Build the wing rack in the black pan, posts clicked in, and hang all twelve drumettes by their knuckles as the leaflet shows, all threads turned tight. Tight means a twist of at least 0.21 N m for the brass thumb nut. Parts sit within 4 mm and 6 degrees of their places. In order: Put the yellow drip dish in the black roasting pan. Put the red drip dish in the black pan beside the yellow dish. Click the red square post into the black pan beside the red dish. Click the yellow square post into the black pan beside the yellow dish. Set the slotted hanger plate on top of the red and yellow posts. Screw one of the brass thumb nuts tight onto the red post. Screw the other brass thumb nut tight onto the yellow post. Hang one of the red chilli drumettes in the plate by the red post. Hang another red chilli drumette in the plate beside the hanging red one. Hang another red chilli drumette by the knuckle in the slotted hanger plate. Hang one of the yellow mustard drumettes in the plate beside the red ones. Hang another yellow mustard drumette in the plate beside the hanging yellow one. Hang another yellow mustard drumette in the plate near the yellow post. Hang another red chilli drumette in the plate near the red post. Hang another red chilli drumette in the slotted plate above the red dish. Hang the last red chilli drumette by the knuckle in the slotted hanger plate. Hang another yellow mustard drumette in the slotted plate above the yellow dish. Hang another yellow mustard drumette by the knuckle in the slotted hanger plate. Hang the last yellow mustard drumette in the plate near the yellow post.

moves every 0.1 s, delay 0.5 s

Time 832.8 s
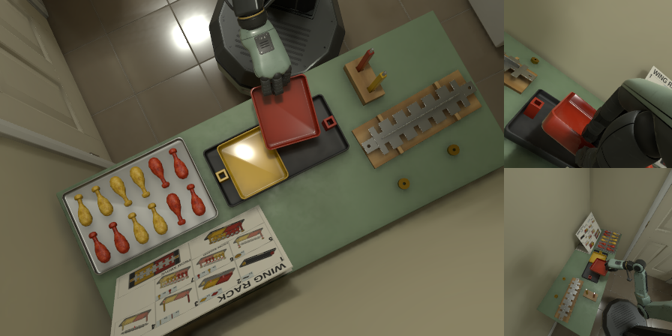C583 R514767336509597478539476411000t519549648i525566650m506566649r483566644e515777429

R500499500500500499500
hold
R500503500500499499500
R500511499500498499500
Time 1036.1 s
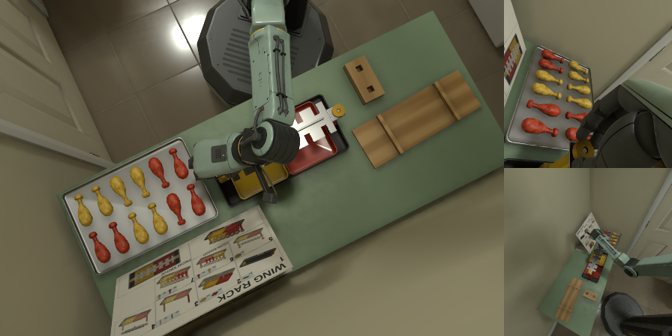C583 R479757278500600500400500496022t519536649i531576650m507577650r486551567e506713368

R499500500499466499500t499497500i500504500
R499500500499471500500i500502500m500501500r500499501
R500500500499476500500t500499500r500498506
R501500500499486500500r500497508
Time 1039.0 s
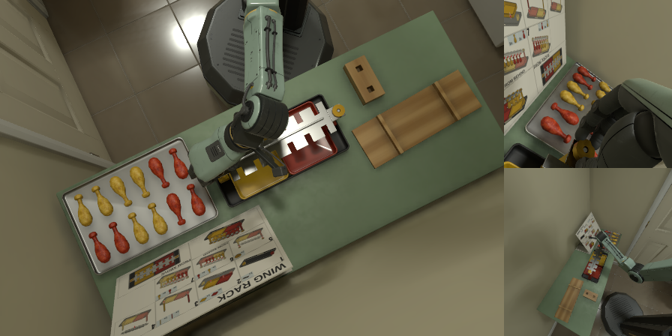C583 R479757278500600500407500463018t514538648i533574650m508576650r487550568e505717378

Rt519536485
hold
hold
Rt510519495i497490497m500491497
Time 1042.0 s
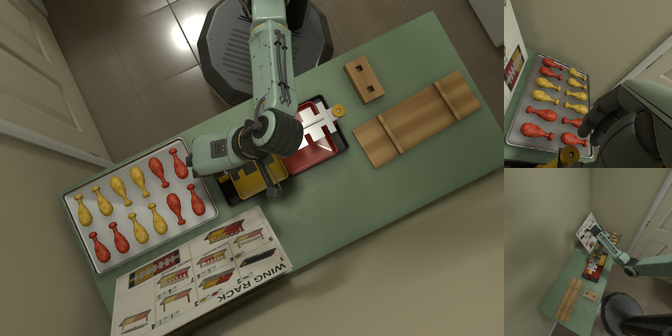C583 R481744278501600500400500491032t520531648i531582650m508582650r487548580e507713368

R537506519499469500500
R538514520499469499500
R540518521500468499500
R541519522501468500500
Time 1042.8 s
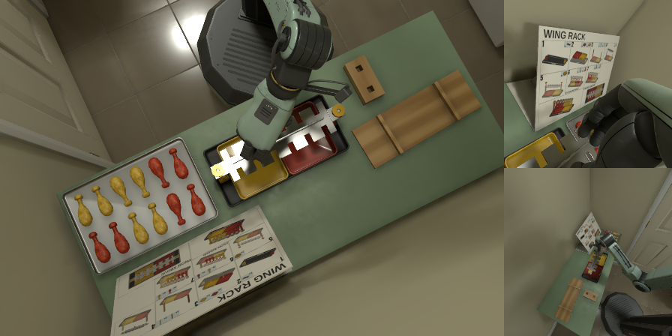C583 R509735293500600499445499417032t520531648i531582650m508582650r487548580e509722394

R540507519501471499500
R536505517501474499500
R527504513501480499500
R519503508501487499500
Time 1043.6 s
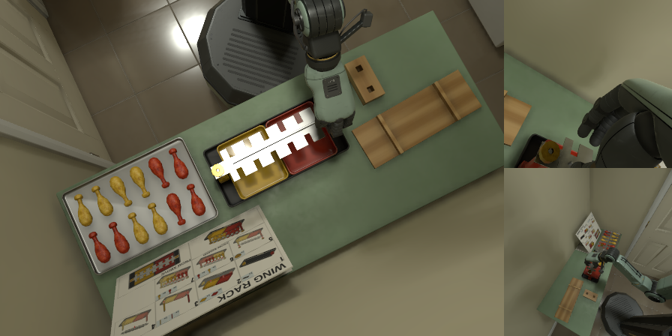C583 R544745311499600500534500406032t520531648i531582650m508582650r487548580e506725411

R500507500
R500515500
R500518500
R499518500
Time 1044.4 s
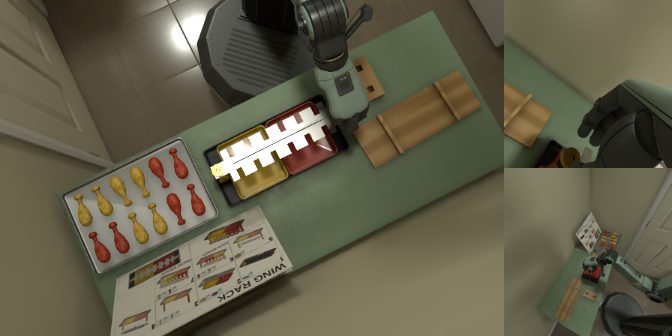C583 R549749313500600500545500411032t520531648i531582650m508582650r487548580e506725412

hold
hold
hold
Rt500501500i500499500m500499500
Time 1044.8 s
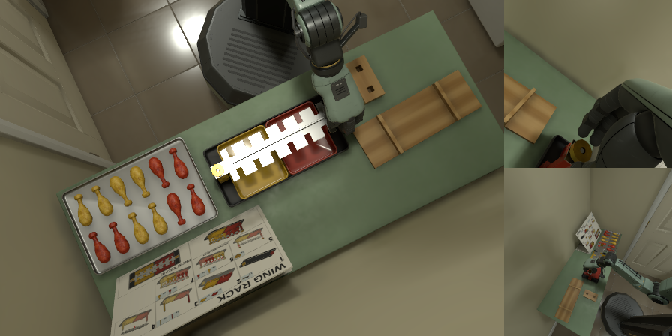C583 R549756313500600500545500411032t520531648i531582650m508582650r487548580e505725415

Rt500504500i500496500m500496500
R501499500500501501500
Rt500504500i500496500m500496500
R500500500500501500500t500504500i500495500m500496500
Rt500499500i499500500m500495500
R499500500500503500500t501512497i499495498m500495498r500500499
R500500501500505500500t502526491i498488496m500489495r500500496
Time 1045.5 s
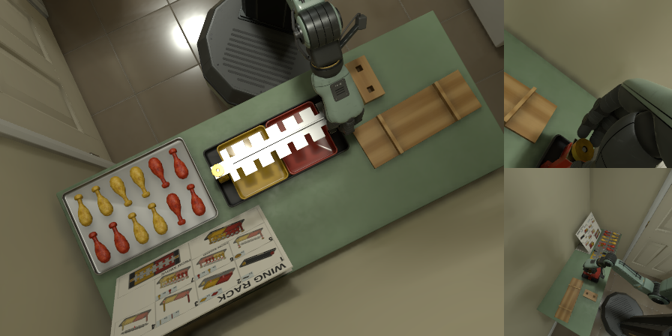C583 R549757313500600500545500411028t520533648i531580650m508580650r487548580e505725415

R500500501500510500500t503531489i498485495m499487494
R500499500500516500500t503524492i498488496m500490495r500500496
R501499500500519500500r500500497
R501499500500521500500r500500497
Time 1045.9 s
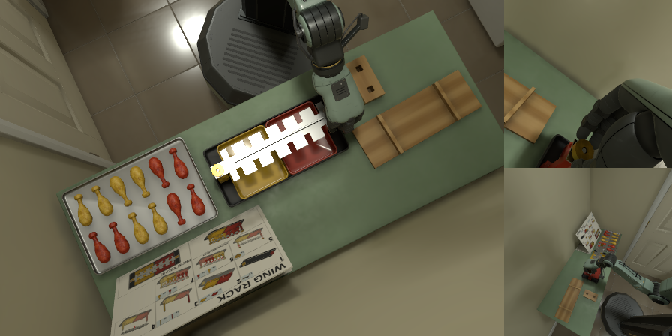C583 R549757313500600500543500410024t520534649i531578650m508576650r487548580e505725415

R500499500500522500500t506523493r500501497
R500499500500522500500t508523493r500501497
R500500500500522501500t508525492i498488497m499487495r500501497
R500500500500522501500t509529489i498487496m498485494r500501497
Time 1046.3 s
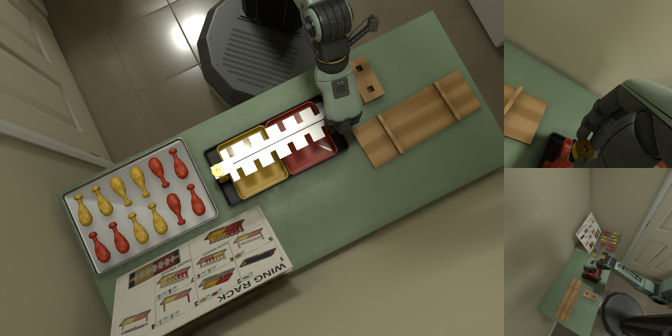C583 R549757313500600500526500403020t517537648i531577649m508576649r487548575e505725416

R499500500500522500500t511532487i497485495m498483492
R499500500500521500500t513533487m499482492r500501498
R500500500501518500500i496484494m500484493r500502499
R501499500501513500500t514532487m500487495
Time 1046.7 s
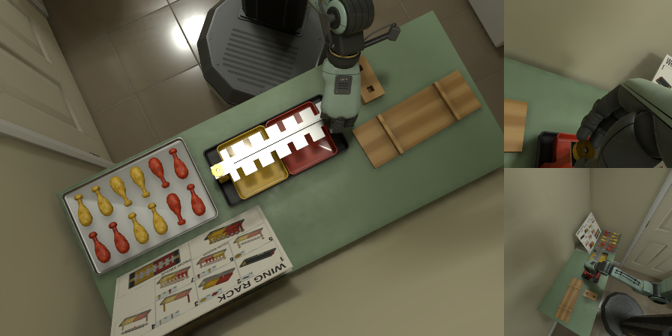C583 R550757313501600500493500400020t515537648i531575649m509577649r487549571e505725415

R502499499500507500500
Rt516532487i497481493
hold
hold
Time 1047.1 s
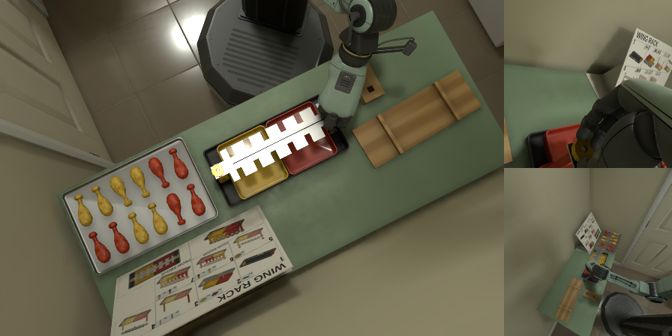C583 R549757313500600499462500407017t513539647i531576649m507574648r487551568e508725411

R500500500500500500500
Rt517532486m500490495r500500499
R501500499
hold
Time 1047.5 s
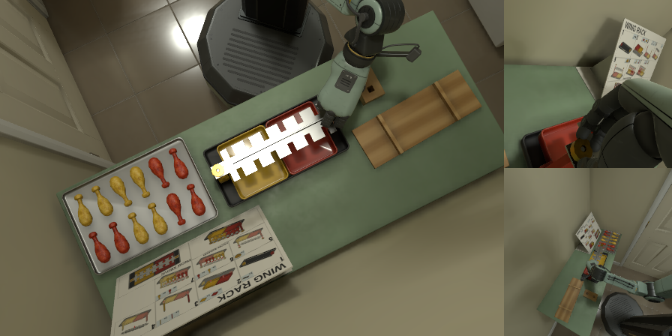C583 R549757313500600499454500411016t513539647i532577650m507572648r487552568e510725409

Rt515527490i496482494m500492497
Rt506512497i498492498m500497499
Rt499500500i499500500m499500500
Rt500499500i500501500m500501500
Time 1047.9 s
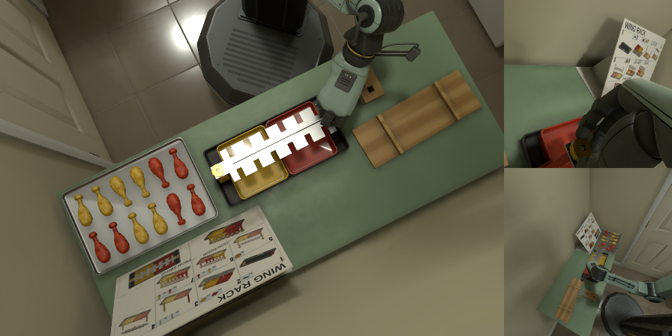C583 R549757314500600499454499411016t515539647i533577650m507572648r487552567e510725409

Ri500501500
Rt502500500i500501500m501501500
Rt502499500i500502500m500503500
Rt502498500i500504500m500504500
Rt502498500i500503500m500504500
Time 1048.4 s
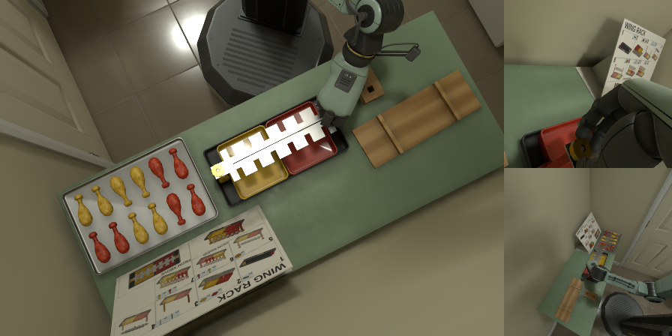C583 R549757313500600499454499411018t514538647i533577650m507572648r487552567e510725409

Rt501498499i500501500
Rt501499499i500498500m500500499
Rt500500499m500499500
Rt501499501i499499500m500500501r500499503
Rt502499502m500502502r500498506
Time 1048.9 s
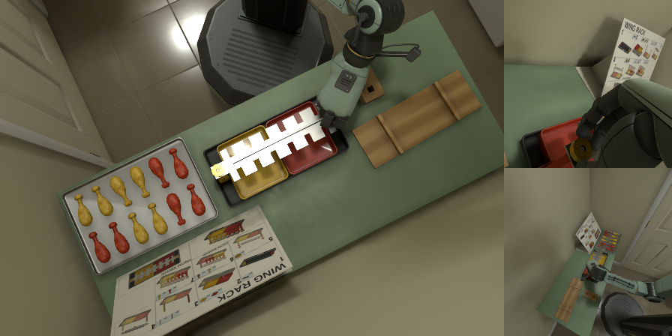C583 R549757313500600499454499411024t514535647i533581650m507576648r487552567e510725409

Rt503499502i499500500m501503501r500499506
Rt503498501i499501500m501503501r500499507
R501499500m500503500r500499506
R502497500r500498505
R502489500501500500500t501499500m500501500r500499503
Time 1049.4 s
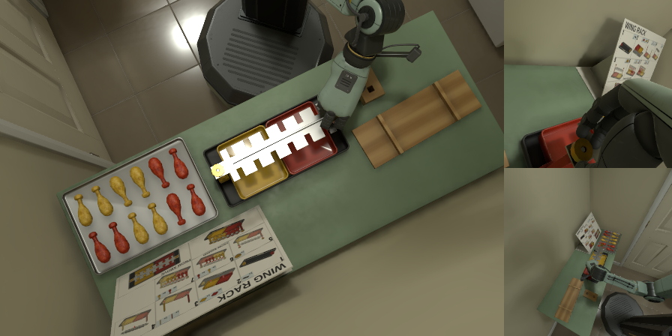C583 R549757313500600499454500411026t515533647i533580650m507577648r487552568e510725409

R501480500
R500476499
R499477500
R499485500
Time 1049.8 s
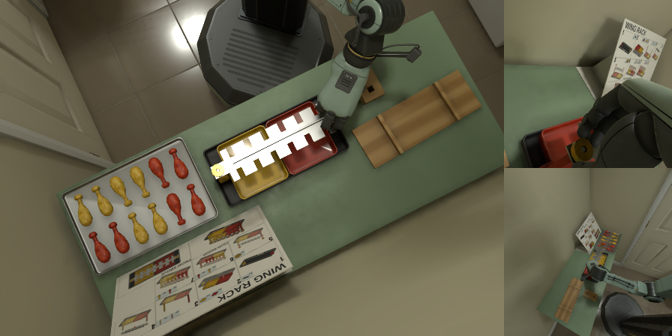C583 R549757313500600499454500411031t518531648i531581650m508581650r487550576e510725409

R500494500
hold
hold
hold
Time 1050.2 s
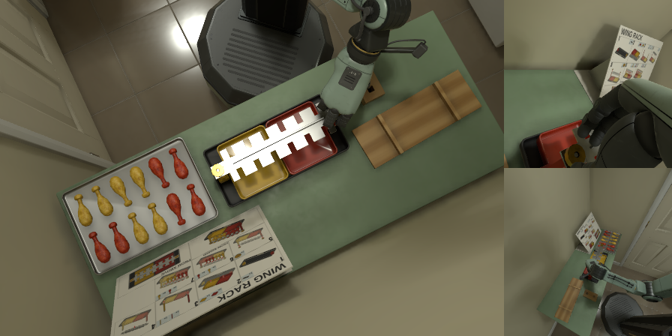C583 R550749313500600500454500411032t519530648i531582650m508582649r487549579e512724406

Rt500497501i499505501m500498499
Rt500486503i497518503m499484488
Rt500471502i496531502m498472466
Rt501468499i493532498m499476451
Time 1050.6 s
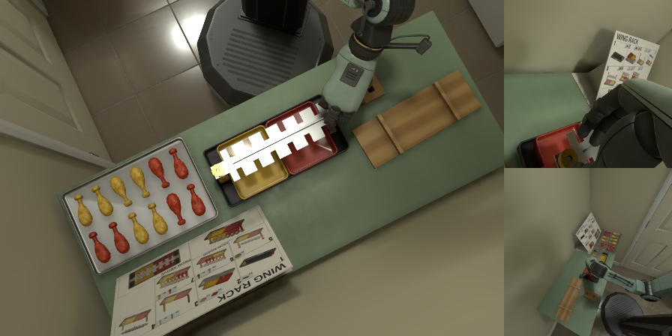C583 R550746313500600500454500411032t519530648i531582650m508582649r487549579e513724405

Rt500471496i493524495m500491459
Ri493513496m501498480
Rm501498492
Rm501499495
hold
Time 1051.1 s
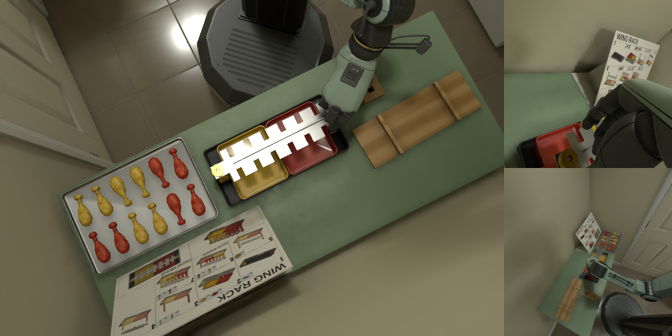C583 R550746313500600500454500411054t519509651i528607653m507558624r487549579e513724405

hold
hold
hold
hold
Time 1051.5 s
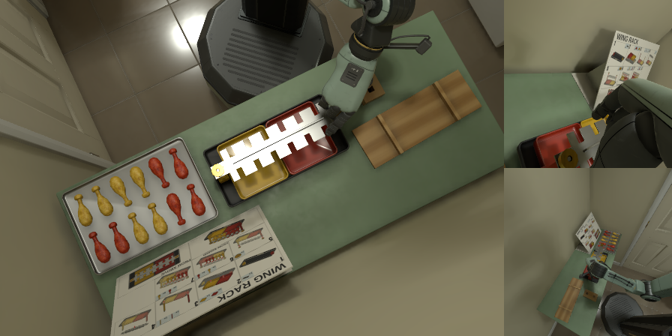C583 R550746313500600500454500411082t519487648i520625648m507552593r487549579e513724405

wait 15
R489500499499501499500t500505502i500494502
R476500498498503497500t500509502i500490502
R461501498497505494500t500511501i500488501
R449502497496507492500t500510500i500489500
R445503496495508492500t501508500i500491500
R447503496495507493500i500490500
R449504496495507493500t500503498i500490500
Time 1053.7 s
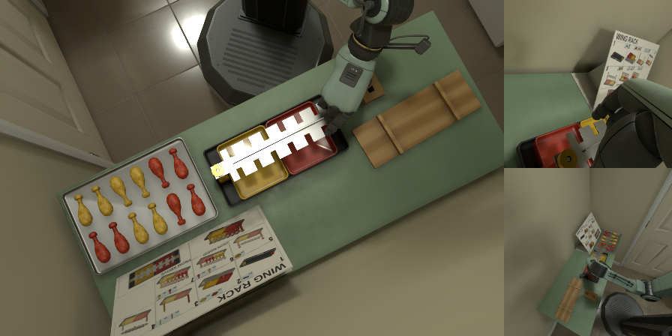C583 R548746313501600500454500411082t519488648i520624649m508553590r487549579e512724406

R450505495495508493500t500506499i500490499
R450506494494509493500t500509500i500490500
R449508493494509493500t500510500i500489500
R449510493493510493500t500511500i500489500
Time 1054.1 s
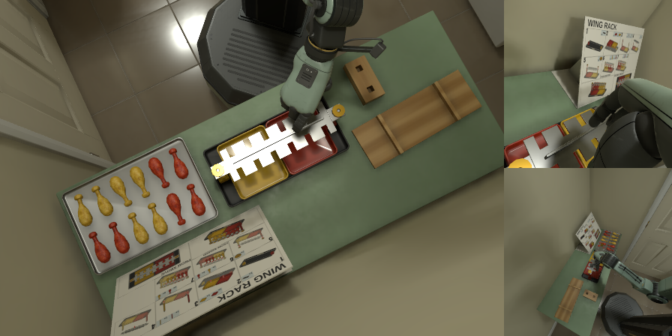C583 R528746311512599494446501416060t519502650i520609650m508553590r487549579e505725415

R448515492492511493500t500511500i501489500
R447521491491511493500t500511500i500495500
R447527492490512493500t500510500i500496500
R448532493490512493500t500510500i500497500
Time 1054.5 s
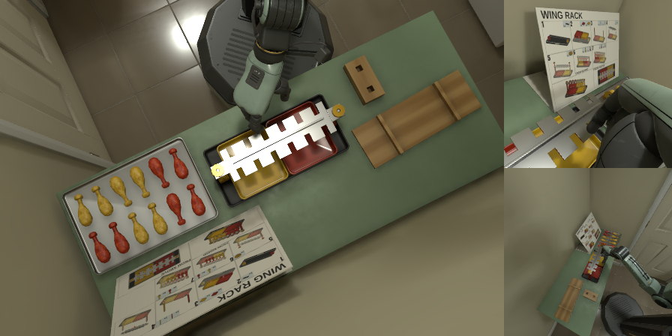C583 R507748308522596485437503423047t520508649i520595650m508553590r487549579e504725423

R450537495490512494500t500502499i500495499
R451540495489512494500t501513497i502482496m500500497r500500498
R454540496489512495500t500501500i500499500m499500500r500500501
R458538497491511496500t499501501m500500501r500500501
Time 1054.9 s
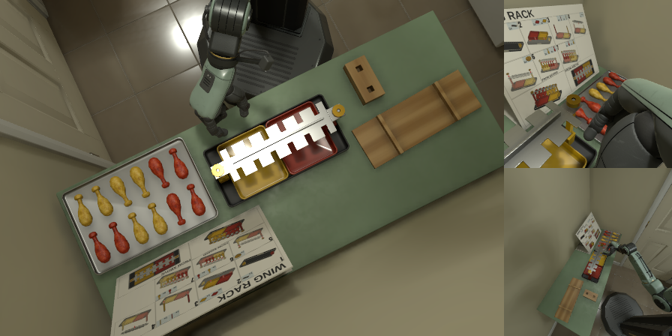C583 R484754304530591471426503433027t520522649i520583650m508552590r487549579e507725425

R467532498493509497500t500503500i500501500m500500501r500500501
R477523499495506498500t500500501i500504501
R488514500497504499500i499503501
R495505499
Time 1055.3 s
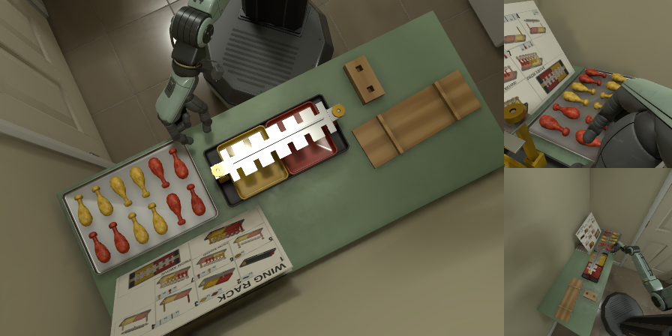C583 R462769301534581452416503446014t520531648i521575649m508552589r487549579e508725423

hold
hold
R500502500
R499508497
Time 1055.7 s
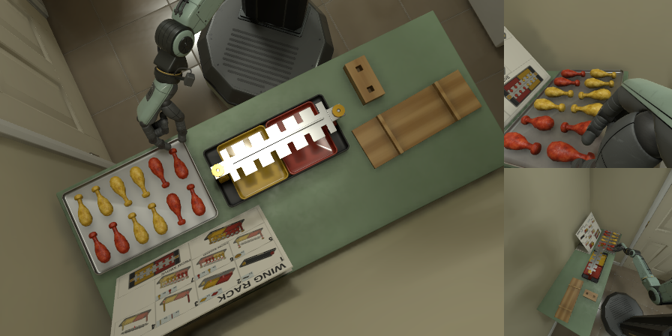C583 R447782299532573439410503456010t520535648i521575649m508552589r487549580e505725418

R497514495
R496519494
R496521494500499500500
R498518497
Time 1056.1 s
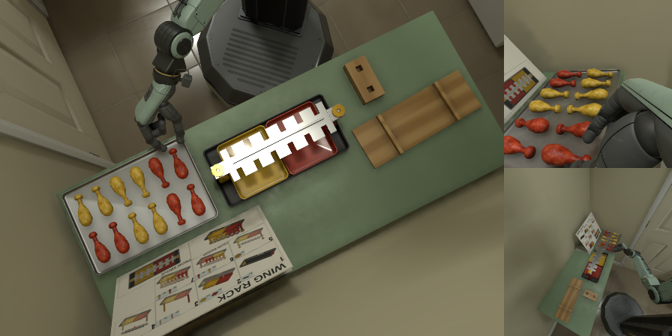C583 R446783299531572438409502458014t520532649i520579650m508552589r487549580e505725417

R499513499
R500507500
hold
hold
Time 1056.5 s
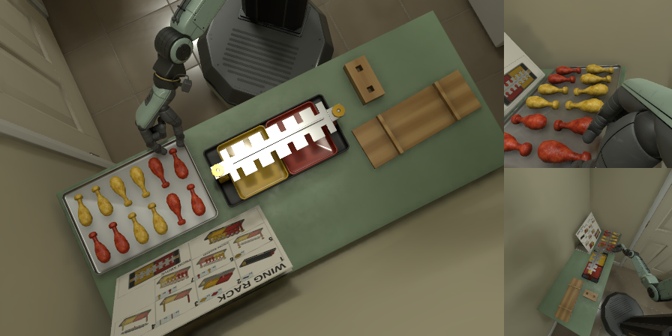C583 R445789297531572438409502458014t520532649i520579650m508552589r487549580e502725414

R500499501
R500498500i500501500
hold
R500499500
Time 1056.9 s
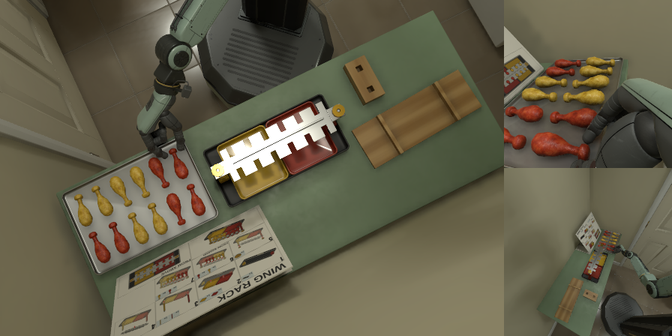C583 R444795296532572438410502457014t520532649i520579650m508552589r487549580e500725411

hold
hold
Rt500503500i500498500
R500500500500500499500t500507500i501494500
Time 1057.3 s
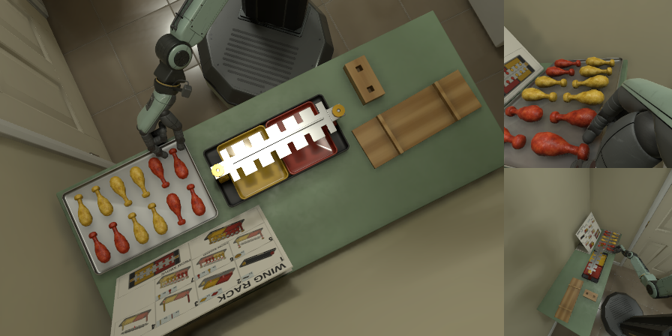C583 R444795296531572438410502457014t520532649i520579650m508552589r487549580e501725412

hold
Rt500506500i501494500m500500501
Rt500504499i500496499
Rt500510497i501490497m500500498r500500498
Rt501517494i502483494m500499496r500500496
Rt502520493i503481493
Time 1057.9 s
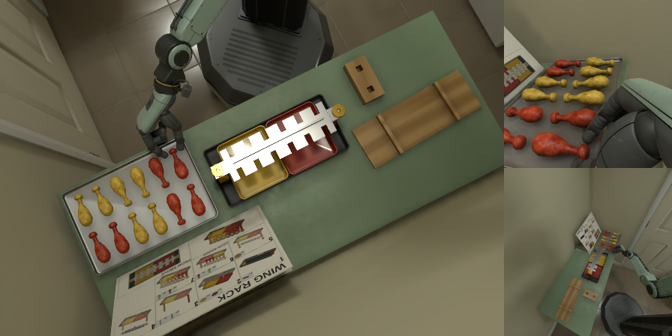C583 R444794296532572438410503457011t520535649i521578650m508552589r487549580e501725412

Ri503481493m500500496r500500496
R500498500m500500496r500500497
R500489500m500500496r500500497
R500480500m500500496r500501497
R500476500
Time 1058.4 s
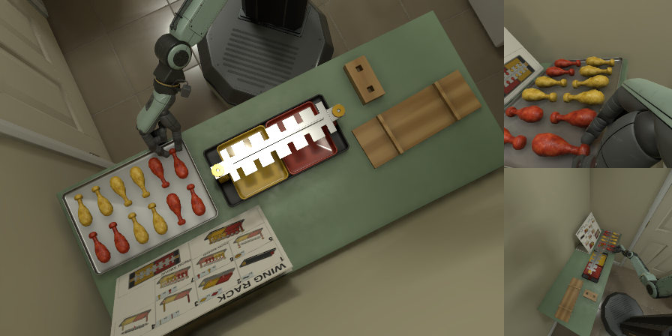C583 R444794296532572438410503457005t520539649i521574650m508552588r487549578e501725412

R500478500m500500496r500501497
R500486500500500500500
Rm500501497r500501497
R500500499
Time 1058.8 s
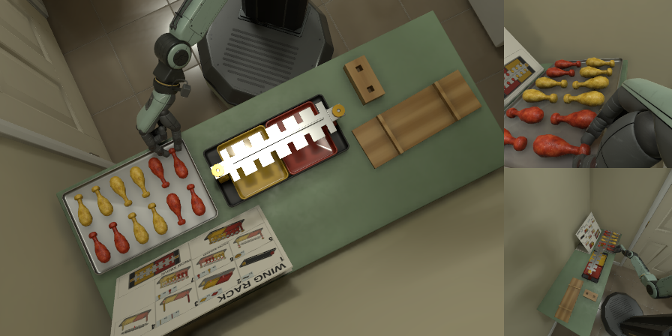C583 R444793296532572438410503457004t520540648i521573650m508552583r487549573e501725412

hold
Rm500501499r500501499
hold
R502494501499498502500
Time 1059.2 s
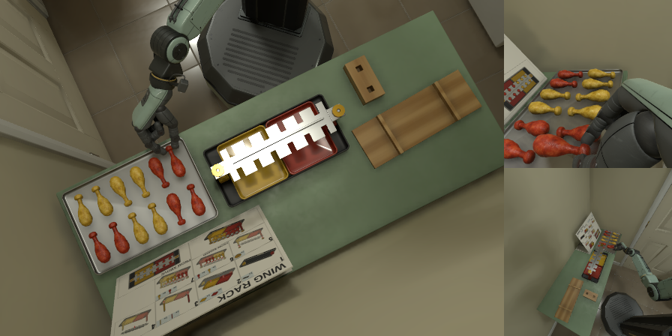C583 R444784296532572438410503457004t520540648i521573650m508552578r487550570e503725414

R504484503498495505500
R508470505497491509500
R514455506496486513500
R520446506495482516500
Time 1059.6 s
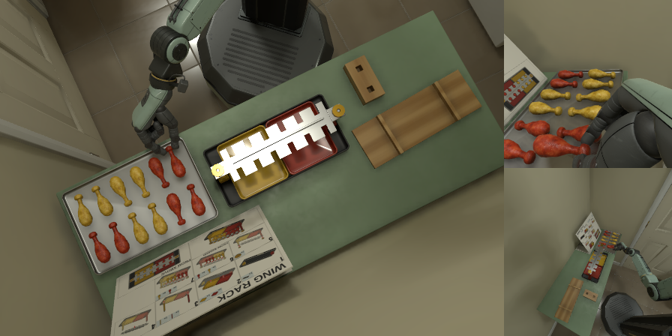C583 R444784296532572438410503457004t520540648i521573650m508554576r487551567e502725414

R524442504493479519500
R528444501493476520500
R532449498493475520500
R535456495492474520500
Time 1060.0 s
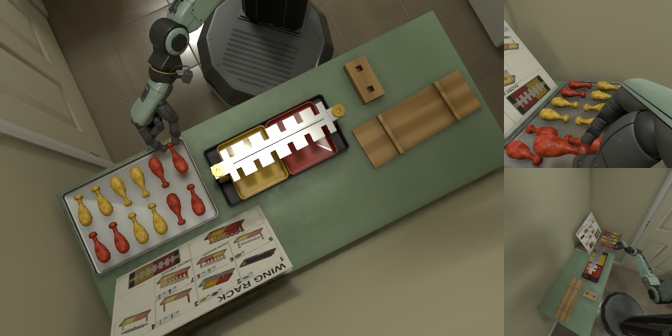C583 R447774298530573439415492448005t520540648i521573650m508554576r487552567e505725417

R539463492493474520500
R543471487493473520500
R546480483494473520500
R549491479494473519500
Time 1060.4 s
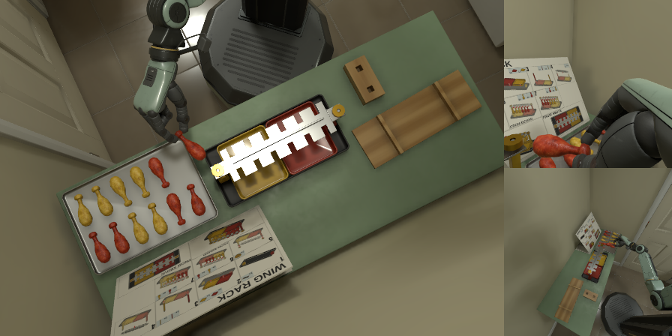C583 R458750299527577442442465427005t520540648i521573650m508554576r487552567e510725423

R552500474495472519500
R554507473495472519500
R555511474495472518500
R554514478495472517500
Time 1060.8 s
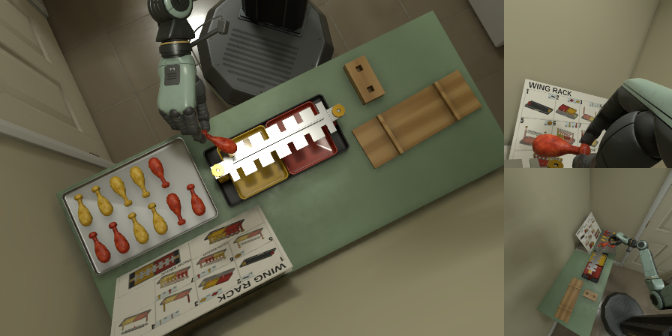C583 R475735295524579444488446417005t520540648i521573650m508554576r487552567e508725422

R551515483496472517500
R548515489496471518500
R545515494496471517500
R542516499497471516500
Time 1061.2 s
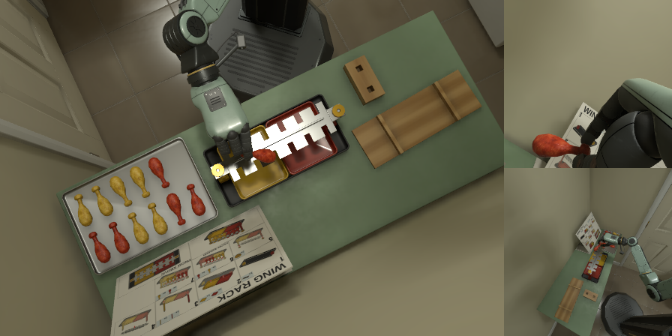C583 R498736285522582448537444426005t520540648i521573650m508554576r487552567e503725414

R539516503498471516500
R537515507498470517500
R534515511498470516500
R531515514498471515500
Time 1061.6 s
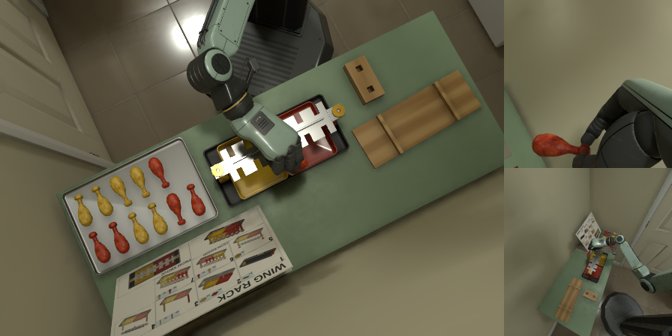C583 R519743279520585451578456455005t520540648i521573650m508554576r487552567e500724400

R529514517498473515500
R523511516499478512500
R515508512500484508500
R508505508501490505500
